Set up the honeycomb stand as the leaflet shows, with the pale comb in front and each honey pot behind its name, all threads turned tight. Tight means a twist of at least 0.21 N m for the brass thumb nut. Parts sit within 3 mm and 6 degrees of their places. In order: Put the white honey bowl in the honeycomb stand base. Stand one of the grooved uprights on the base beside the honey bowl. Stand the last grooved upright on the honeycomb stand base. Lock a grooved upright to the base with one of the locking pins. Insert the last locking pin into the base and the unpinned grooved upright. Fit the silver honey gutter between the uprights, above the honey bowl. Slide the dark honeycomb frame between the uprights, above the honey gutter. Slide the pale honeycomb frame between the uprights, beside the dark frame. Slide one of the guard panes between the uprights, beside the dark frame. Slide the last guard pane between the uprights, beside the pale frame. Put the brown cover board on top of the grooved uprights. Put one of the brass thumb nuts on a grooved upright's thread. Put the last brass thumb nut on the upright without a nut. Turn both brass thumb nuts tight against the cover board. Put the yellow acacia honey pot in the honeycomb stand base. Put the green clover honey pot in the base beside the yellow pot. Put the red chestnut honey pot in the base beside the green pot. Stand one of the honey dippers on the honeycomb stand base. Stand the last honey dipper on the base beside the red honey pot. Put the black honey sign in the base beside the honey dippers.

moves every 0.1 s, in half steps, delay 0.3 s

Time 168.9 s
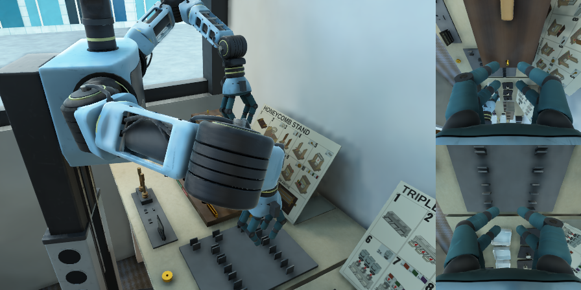C529 R527640390500600500589500546027t519478631i519522631m481522631r481478631e502549326 L517597470513597479589499546028t519522631i519478631m481478631r481522631e461519536

L511456616504464492500e422496530
L503454626502460490500e412508535
L493454630500456492500e406522537
L483458626494456492500e406538537
L477466614488458494500e410552535
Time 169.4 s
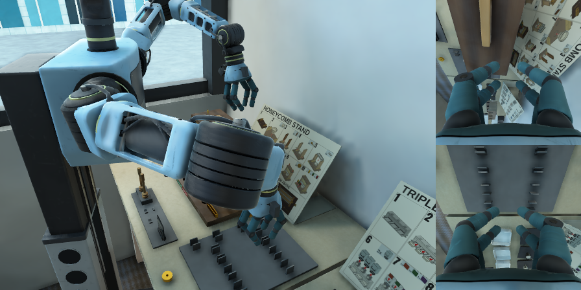C529 R526640390500600500589500546027t519478631i519522631m481522631r481478631e502549326 L520591489521597484578493562028t519522631i519478631m481478631r481522631e450518541

L473478594482462494500e418568533
L470490568478468498500e434586530
L474502538472476500500e456598526
L482510506470486502500e478606522
L494514474470498502500e506608514
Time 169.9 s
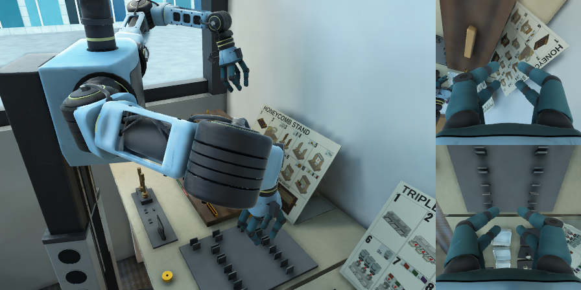C529 R526640390500600500589500546027t519478631i519522631m481522631r481478631e502549326 L517583514531594484555496583028t519522631i519478631m481478631r481522631e429528549

L502512444472510502500e536614510
L509508418476520502500e558602504
L513498398484530502500e586584493
L515490384492538502500e602564487
L513482378500542502500e616538479
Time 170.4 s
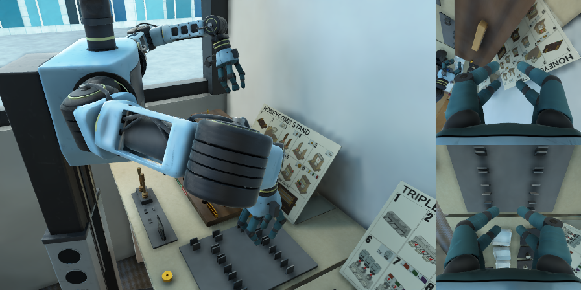C529 R526640390500600500589500546027t519478631i519522631m481522631r481478631e502549327 L515585511531588465551516585028t519522631i519478631m481478631r481522631e426551554

L509478382508542500500e616516473
L503476390516542498500e614494467
L497476402522540498500e604478465
L493478416524536496500e592466463
L492480430526530496500e578462466
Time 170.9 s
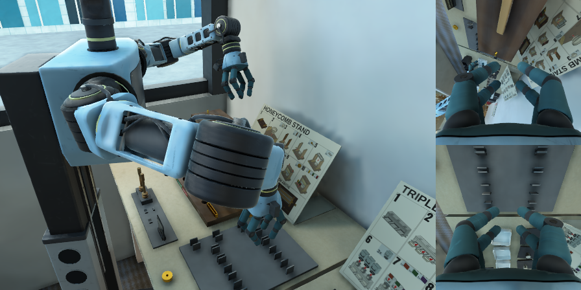C529 R527640390500600500589500546027t519478631i519522631m481522631r481478631e502549327 L518583487518588456572519567028t519522631i519478631m481478631r481522631e446564551

L492484446526524494500e564456466
L492486460524520494500e550458472
L492490472520516496500e540466476
L494494482514510496500e526474480
L496494488508506498500
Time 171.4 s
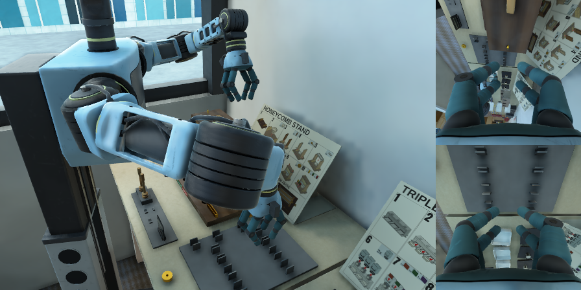C529 R527640390500600500589500546027t519478631i519522631m481522631r481478631e503549327 L517579470511595472587504549028t519522631i519478631m481478631r481522631e467555542

hold
hold
hold
hold
hold
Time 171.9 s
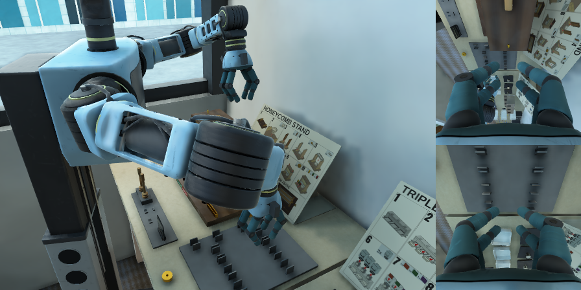C529 R526640390500600500589500546027t519478631i519522631m481522631r481478631e502549326 L517578468511597477589500545028t519522631i519478631m481478631r481522631e471552540

L496500500
hold
L496498502
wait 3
L500512518t500502500i500498500m500497500r500503500
L504526540t500508500i500492500m500492500r500508500
L512546570t500507500
L521562594
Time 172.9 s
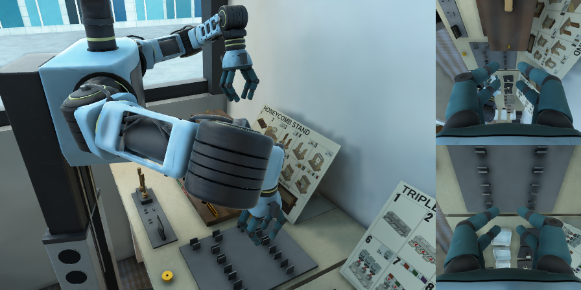C529 R526640390500600500589500546027t519478631i519522631m481522631r481478631e502549326 L516578468512597477589500545028t519522631i519478631m481478631r481522631e470552540

L527576614502496500500
L529582624502488500500
L529582630500474498500
L527580632498458496500
L523578634498442494500
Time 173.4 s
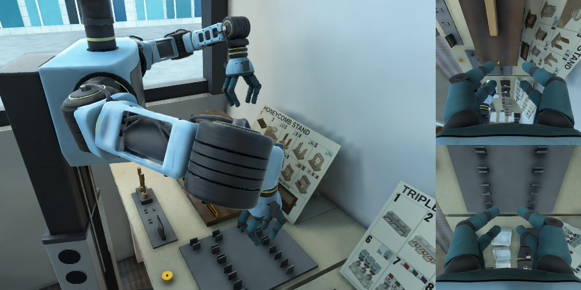C529 R526640390500600500589500546027t519478631i519522631m481522631r481478631e502549326 L521590486511597477589500546043t519529631i519470631m481471631r481529631e457557548

L519576636496432494500
L513576638496424492500
L507574638496418490500
L501574638498412488500
L495572636498408488500
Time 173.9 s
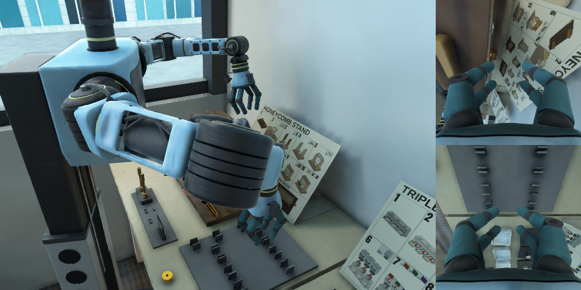C529 R526640390500600500589500546027t519478631i519522631m481522631r481478631e502549326 L526606511520596480571500570043t519529631i519470631m481470631r481530631e445559552

L487574636498406488500
L481574634500406486500
L477576632502406486500
L473580628504406486500
L471584624506410488500
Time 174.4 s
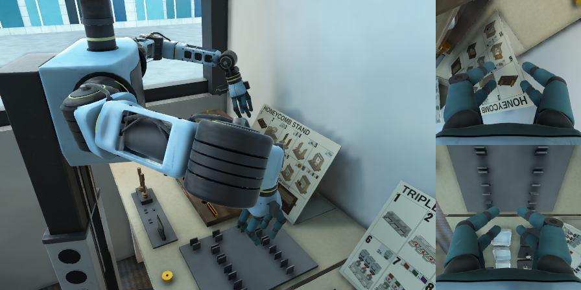C529 R526640390500600500589500546027t519478631i519522631m481522631r481478631e502549326 L527624545536593497508500600043t519529631i519470631m481470631r481530631e431558554

L469590620506414488500
L473596616508420490500
L477604608508426490500e552544492
L487606594508438492500e566554486
L499602580508450494500e568562476
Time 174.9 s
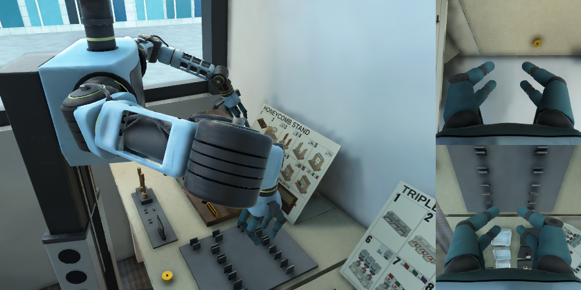C529 R526640390500600500589500546027t519478631i519522631m481522631r481478631e502549326 L522640571538590522450500587043t519529631i519470631m481470631r481530631e431560553

L504584556506466496500e564560474
L508564536
L506534516502490498500
L504514504502496498500
L502502498
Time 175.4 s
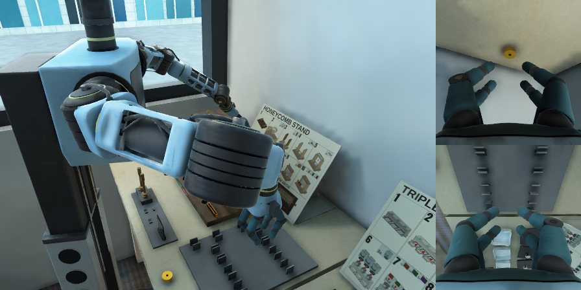C529 R527640390500600500589500546027t519478631i519522631m481522631r481478631e502549326 L519663592527587541417499556043t519529631i519470631m481470631r481530631e444573549

hold
hold
hold
hold
L500498496
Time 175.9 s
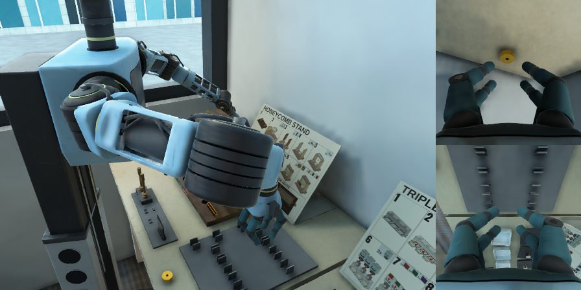C529 R526640390500600500589500546027t519478631i519522631m481522631r481478631e502549326 L520666594527586543416500554043t519529631i519470631m481470631r481530631e446575548

L502496496
hold
L500496496
hold
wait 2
L502512506
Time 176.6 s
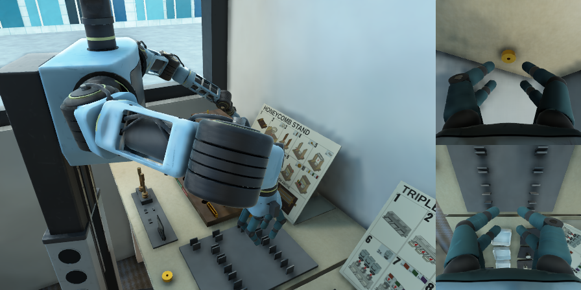C529 R526640390500600500589500546027t519478631i519522631m481522631r481478631e502549327 L520666594527586542416500554043t519529631i519470631m481470631r481530631e446575548

L506528514
L508538518
L508536518t500494500i500506500m500506500r500494500
L506524512t500498500i500503500m500503500r500498500
L504512506t500495499i500508498m500508498r500492498
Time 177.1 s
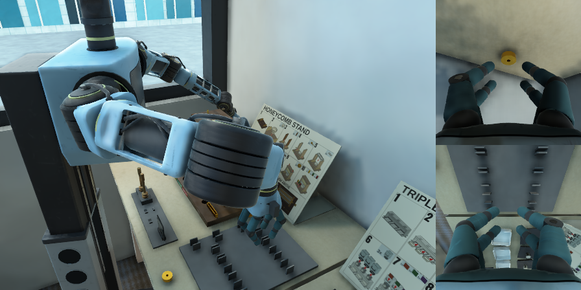C529 R526640390500600500589500546027t519478631i519522631m481522631r481478631e502549327 L521669595527586542416500554043t519529631i519470631m481470631r481530631e448576547

Lt500495500i500506500m500506500r500495500
Lr500495500
L498498498t500496501i500504501m500504501r500496501
Lt500496500i500504500m500504500r500496500
Lt500498499i500504499m500504499r500497499
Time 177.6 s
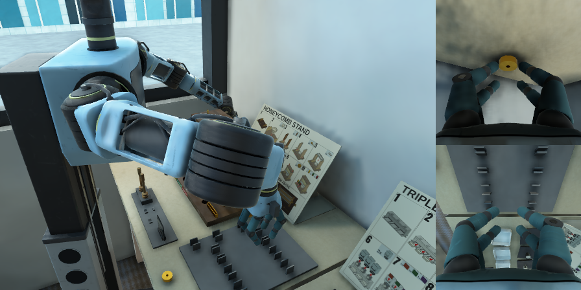C529 R526640390500600500589500546027t519478631i519522631m481522631r481478631e502549326 L523674598527586542416500554028t519522631i519478631m481478631r481522631e454581543

Lt500495498i500509497m500507497r500493497
Lt500493498i500512496m500510497r500490497
L498498498m500508497
Lt500492498i500512496m500506498r500494498
Lr500497499
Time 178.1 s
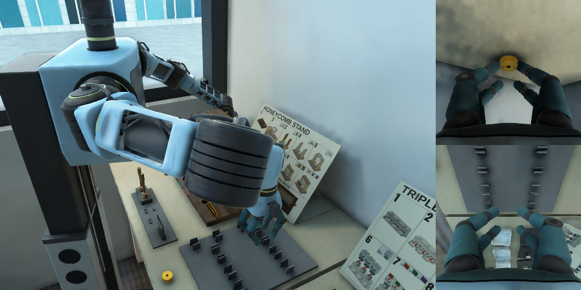C529 R526640390500600500589500546027t519478631i519522631m481522631r481478631e502549326 L523674598527586542416500554023t519519631i519481631m481486629r481514629e454581543

Le498510498
Lt500493498e492520494
Le486528492
Le486532488
L498498498t500494498m500499500r500501500e488534486
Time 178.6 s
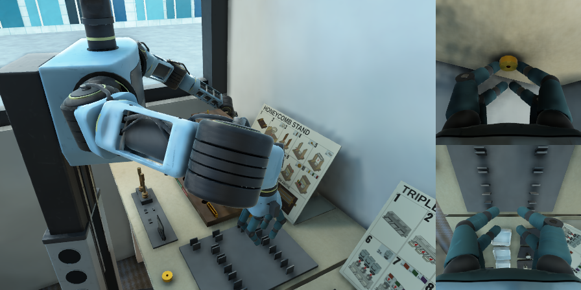C529 R526640390500600500589500546027t519478631i519522631m481522631r481478631e502549326 L523674598527586542416500554022t519519631i519481631m481492627r481509627e453583542

Li500511497m500499501r500501501e490534482
Le492534480
Le494536478
Le496536476
Le498536472
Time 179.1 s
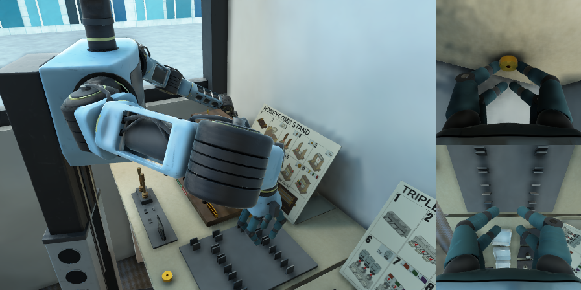C529 R526640390500600500589500546027t519478631i519522631m481522631r481478631e502549326 L523674597527587542416500554022t519519631i519481631m481491628r481509628e450588541

Li500510497m500499500r500501500e502536470
Lt500495499e506534468
Lr500502500
Lr500501500
hold
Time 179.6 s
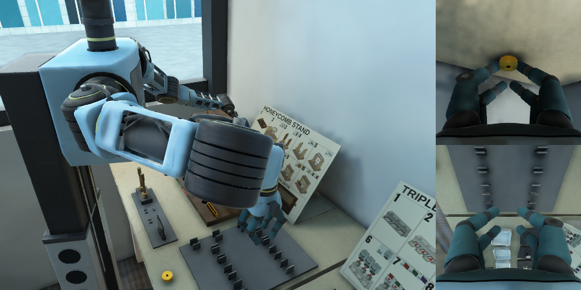C529 R526640390500600500589500546027t519478631i519522631m481522631r481478631e502549326 L523674598527587542416500555022t519519631i519480631m481491628r481510628e449595536

L498498498
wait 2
L496476496500504500500
L492450488500508500500
L482418466500522500500e410478541
L470398442500538500500e384456555
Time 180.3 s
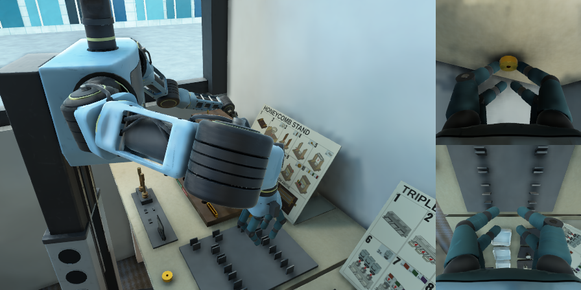C529 R526640390500600500589500546027t519478631i519522631m481522631r481478631e502549326 L523674598527586542416500554023t519519631i519481631m481490628r481511628e449598533

L459384418500558500500
L455380402498572500500e374404557
L455380392498582502500e388400543
L459382386498590502500e402422521
L459382386498598502500e414456499
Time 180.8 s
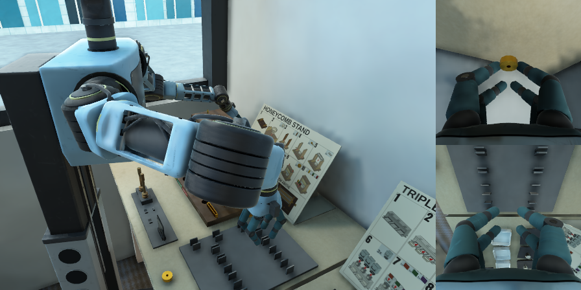C529 R526640390500600500589500546027t519478631i519522631m481522631r481478631e502549326 L519658590535586538428499569023t519519631i519481631m481490628r481511628e430592542

L457382388498602502500
L455382390498604500500
L455384390498604500500
L455386388498604500500
L455386386498602502500
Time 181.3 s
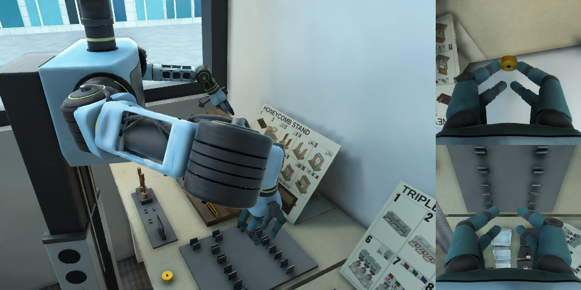C529 R526640390500600500589500546027t519478631i519522631m481522631r481478631e502549326 L510633566549586509485499599023t519519631i519481631m481490628r481511628e408578545

L455390384498596502500
L453394382498590500500
L453410384498578500500
L455430390498566500500
L463468410498550502500
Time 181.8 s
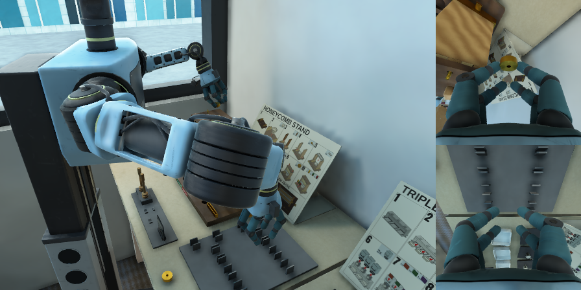C529 R526640390500600500589500546027t519478631i519522631m481522631r481478631e503549327 L499606539540587471560499580023t519520631i519481631m481490628r481511628e404577544

L474504432498538502500
L484534460498524502500e494494500
L490544478
L494534492
hold
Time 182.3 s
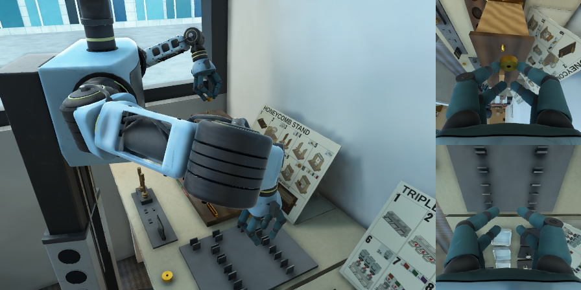C529 R526640390500600500589500546027t519478631i519522631m481522631r481478631e503549327 L492597521526587458586499551023t519520631i519481631m481490628r481511628e406576545

hold
hold
hold
L498500498500502500500
L498502500
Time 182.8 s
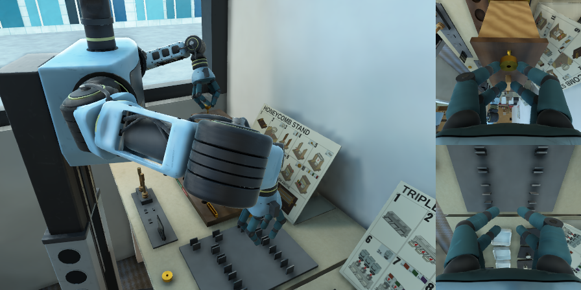C529 R526640390500600500589500546027t519478631i519522631m481522631r481478631e502549327 L491603518523587456589500546023t519520631i519481631m481490628r481511628e405576545

L498506500
L498508500
L498508498
L498508498
L498512498
L498514498
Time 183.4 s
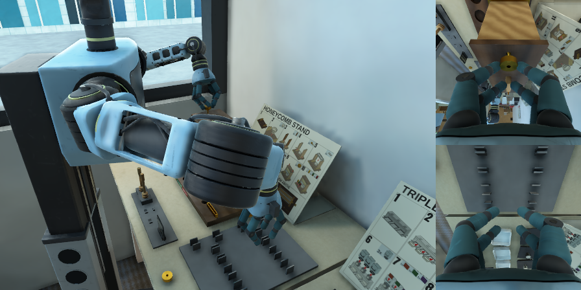C529 R526640390500600500589500546027t519478631i519522631m481522631r481478631e503549327 L491604518522587456589500545023t519519631i519481631m481490628r481511628e404576545

L498514498
L498512498
hold
L498502500t500495498m500501500r500499500
Lt500503501i500495502m500492503r500506503
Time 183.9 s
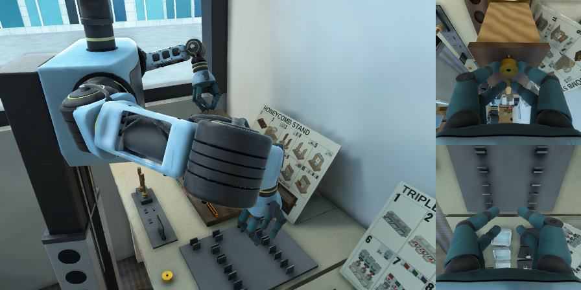C529 R526640390500600500589500546027t519478631i519522631m481522631r481478631e503549327 L491606518522587456589500545021t519519631i519482631m481490628r481511628e404576544

hold
Li500494502
Lm500497501
hold
Lr500501500
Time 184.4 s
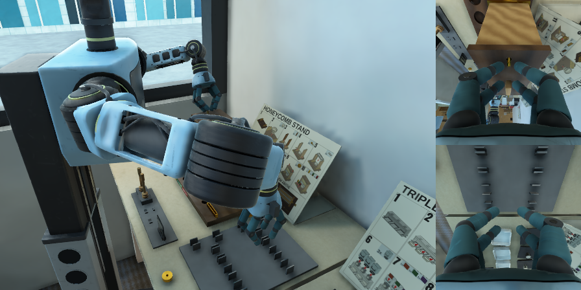C529 R526640390500600500589500546027t519478631i519522631m481522631r481478631e502549327 L491607518522587456589500545017t519517631i519484631m481483631r481516631e404577544

L496500498
hold
hold
hold
hold
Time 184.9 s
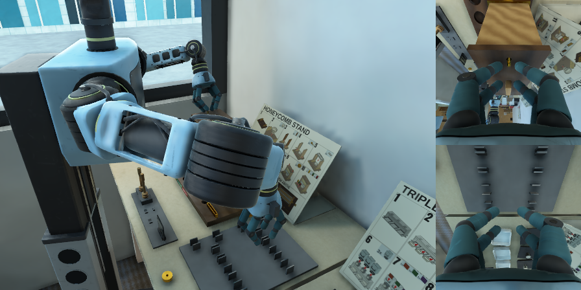C529 R526640390500600500589500546027t519478631i519522631m481522631r481478631e503549327 L491607518522587456589500545019t519518631i519483631m481483631r481517631e404577544

hold
Lt500509500i500490500m500490500r500510500
hold
hold
Lr500503500
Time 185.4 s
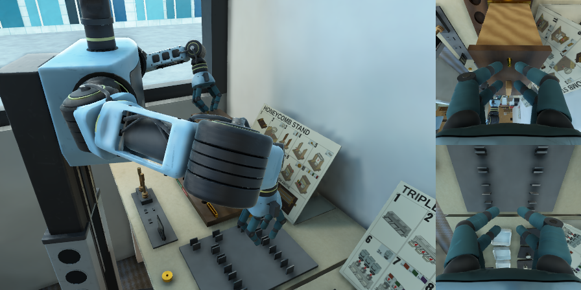C529 R526640390500600500589500546027t519478631i519522631m481522631r481478631e503549327 L491607518522587456589500545023t519520631i519481631m481481631r481520631e404577544

Lm500499500
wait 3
L498496500
L494486506
L492476510
L490472512
L492476510
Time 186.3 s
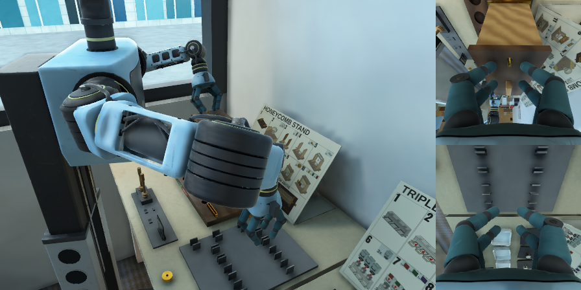C529 R526640390500600500589500546027t519478631i519522631m481522631r481478631e503549327 L491607518522587456589500545037t519527631i519473631m481473631r481527631e404577544

L494484506
hold
hold
hold
hold
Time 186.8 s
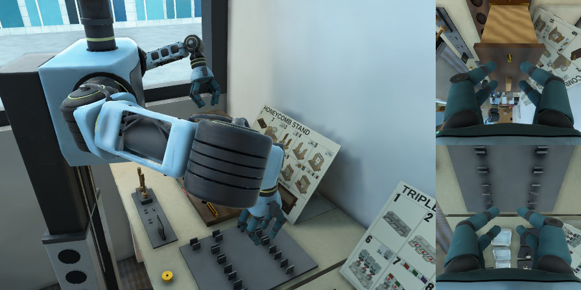C529 R526640390500600500589500546027t519478631i519522631m481522631r481478631e503549327 L489602521523587456589500545037t519527631i519473631m481473631r481527631e404577544

Le510528492
Le520552484
Le528568478
Le534572474
Le540574468
Le538562470
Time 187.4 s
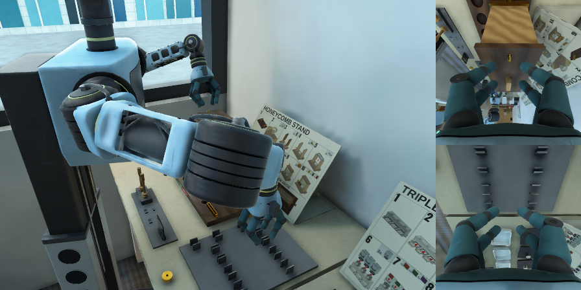C529 R526640390500600500589500546027t519478631i519522631m481522631r481478631e503549327 L489602521523587456589500545037t519527631i519473631m481473631r481527631e406584542

hold
L498500496500500500500
L498500498
hold
hold
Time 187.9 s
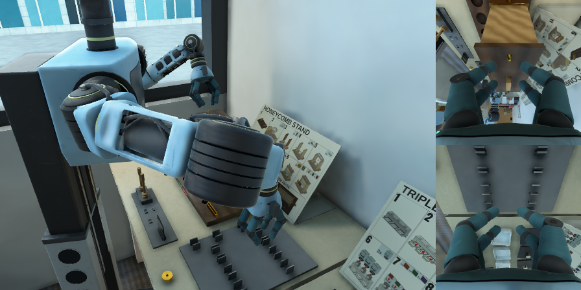C529 R526640390500600500589500546027t519478631i519522631m481522631r481478631e503549327 L489602521523587455589500545037t519527631i519473631m481473631r481527631e412595537

B499501500
B492504500
B480511500
B466518500
B456524500
B449527499
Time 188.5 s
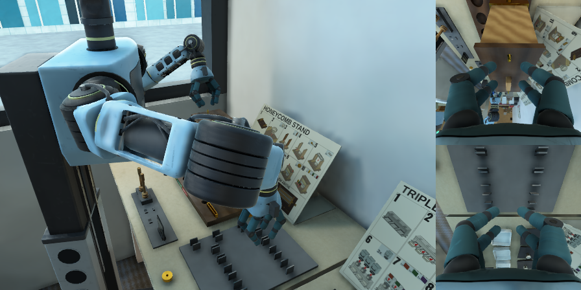C529 R526640390500600500589500546027t519478631i519522631m481522631r481478631e501549327 L489602521522587456589500545037t519527631i519473631m481473631r481527631e411595537

B447529499
B449528500
B455525500
B465519500
B477512500
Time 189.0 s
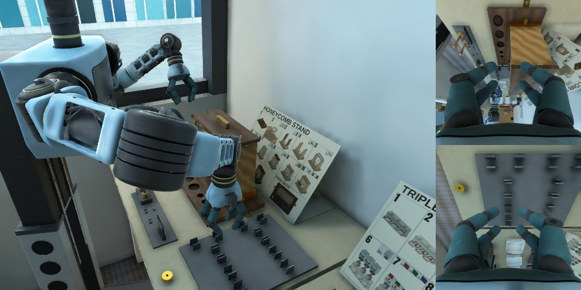C529 R497640400501600500589500546027t519478631i519522631m481522631r481478631e472549337 L461602531523587455589500545037t519527631i519473631m481473631r481527631e382595547

hold
hold
hold
hold
hold
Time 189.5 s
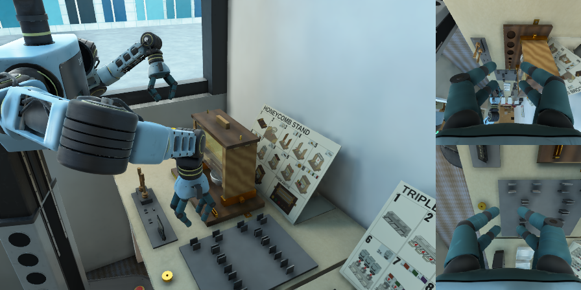C529 R483640405501600500589499546027t519478631i519522631m481522631r481478631e460549341 L446602536523586455589500545037t519527631i519473631m481473631r481527631e371595552

hold
hold
hold
hold
R488504488500514500500 L516498510504502502500t500495500i500505500m500505500r500495500e508476522
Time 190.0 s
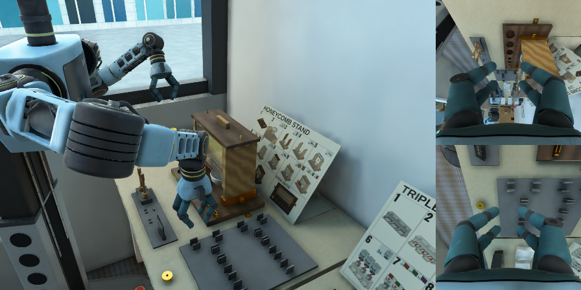C529 R484640405500600500589500546027t519478631i519522631m481522631r481478631e461549341 L448602535523587455589500545037t519527631i519473631m481473631r481527631e371595551

R472510476500528500500e480516474 L534500520508502504500e520456538
R460520464500550500500e470530462 L560518524514506506500t500498500i500503500m500504499r500496499
R456532460500566500500 L582538521520506508500t500495499i500508498m500509498r500491498
R460538462500576500500 L598558517524508510500t500499500i500501500m500501500r500499500e576414556
R464542466500580500500 L602568517528508512500e594428541
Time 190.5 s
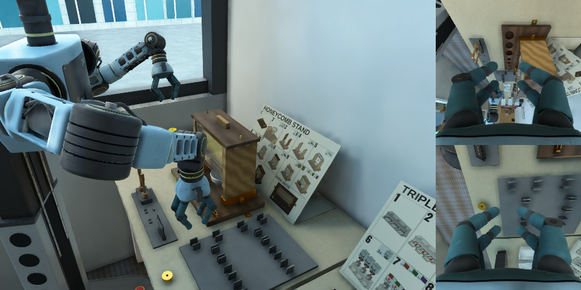C529 R482641402500600500593500537027t519478631i519522631m481522631r481478631e458551338 L451603537520588457590500544030t519523631i519477631m481477631r481523631e374589557

R466542468500582500500 L602574521530508510500t500502501
R464546468500588500500 L602574521530508508500
R464548468502594500500 L596566513526506506500r500501500
R464554468502596500500e470536480 L576552506522506504500
R466558470500594500500 L550534500
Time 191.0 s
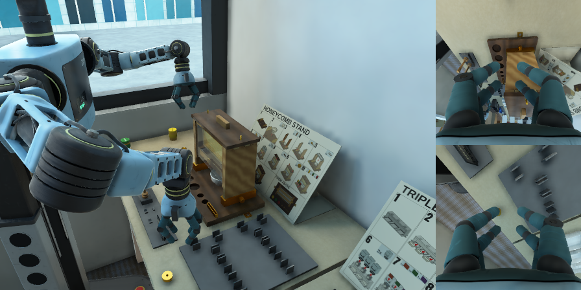C529 R475649395500600500599500487027t519478631i519522631m481522631r481478631e453556333 L470615541510595471592502538027t519522631i519479631m481479631r481521631e389577564

R468560472500588500500 L524516500
R474558478500574500500
R480550484500556500500
R488536492500536500500 L500500498
R494520496
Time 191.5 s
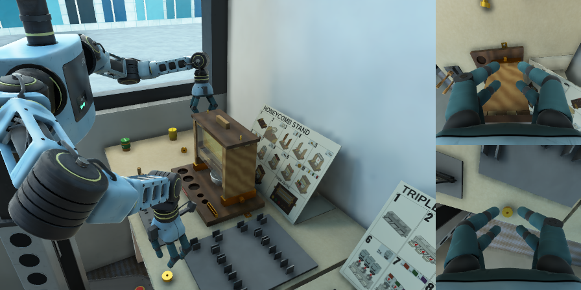C529 R467662389499600500563500422027t519478631i519522631m481522631r481478631e447564329 L485625544505598483594501535028t519522631i519478631m481478631r481522631e406584558

hold
hold
hold
hold
hold
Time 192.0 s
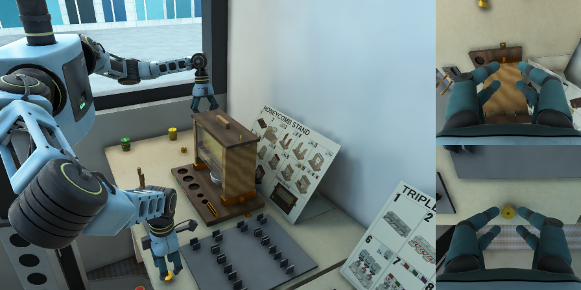C529 R465668387499600500545500411027t519478631i519522631m481522631r481478631e447567329 L485626544506598483594500535028t519522631i519478631m481478631r481522631e406584558

hold
R500498502 L496498502
hold
hold
R498500500
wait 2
R498516498
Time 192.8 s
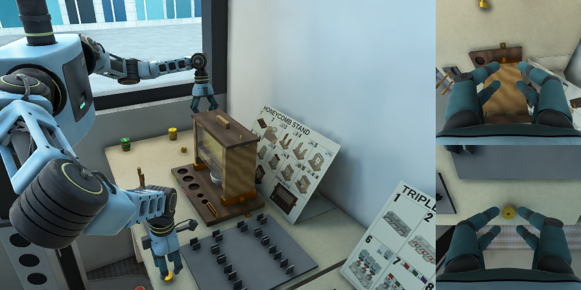C529 R466668387499600500546500411027t519478631i519522631m481522631r481478631e447567329 L485625544506598483594500535028t519522631i519478631m481478631r481522631e406584558

R496532498500500498500
R496544498
R496542500t500505500i500495500m500495500r500505500
R498532500
R498518500t500505500i500495500m500495500
Rt500505500i500495500m500495500r500505500
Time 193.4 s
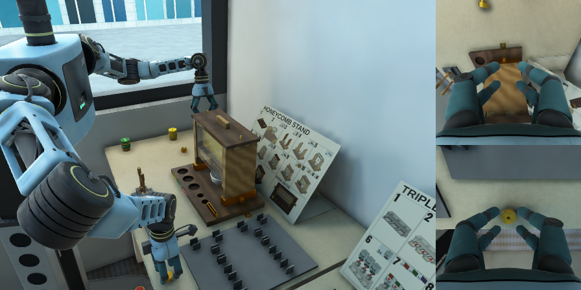C529 R465673387500600500546500411027t519479631i519522631m481522631r481478631e448569331 L485625544506598483594500535028t519522631i519478631m481478631r481522631e406584558

Rt500505500i500495500m500495500r500505500
Rt500505500i500495500m500495500r500505500
Rt500505500i500495500m500495500r500505500
Rt500505500i500495500m500495500r500505500
Rt500505500i500495500m500495500r500505500
